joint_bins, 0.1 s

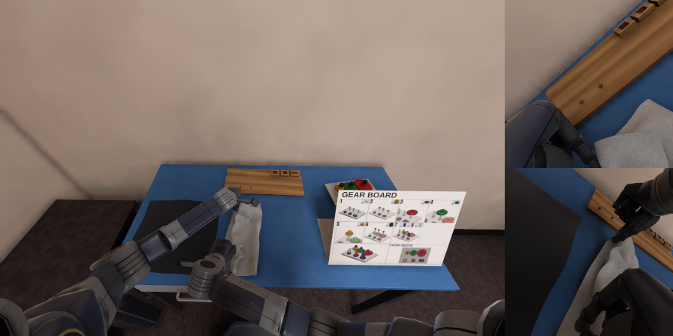R joints -49 18 -20 70 -32 -80 83, 368 115 882, 2 0 -100, 98 -19 2, 0, tips 11 40 122, 21 48 124, 7 44 68, -10 41 60, -21 40 55. L joints 21 41 -76 62 11 -48 49, 589 71 889, 2 0 -100, -100 9 -2, 0, tips 14 -29 124, 18 -42 122, 6 -45 63, -10 -43 56, -22 -42 51. Torso joints 755. Base. Head 0 46. Camera 114 1 1617, 70 0 -72, 0 -100 0

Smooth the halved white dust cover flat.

128 128 128 128 128 128 128 93 128 115 129 129 143 129 127 138 146 127 131 145 129 127 139 128 128 128 128 128 128 128 1 128 128 128 128 128 128 128 128 128 128 128 128 128 128 128 128 128 128 128 128 128
